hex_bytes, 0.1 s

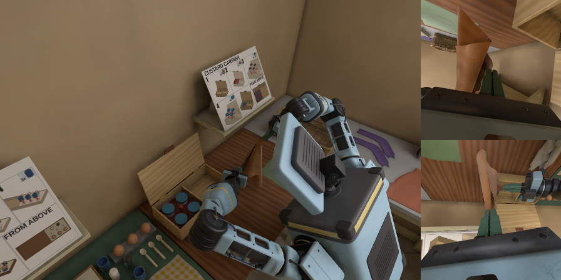R 251 763 915, -45 87 19, -35 2 -94, 2. L 142 944 884, 31 38 87, -93 -4 36, 2. Base. Camera 1141, 0 65 76, 100 0 0

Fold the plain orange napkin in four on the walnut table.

8077F18057B4809769FFF7F481179583387E836FFF800800800
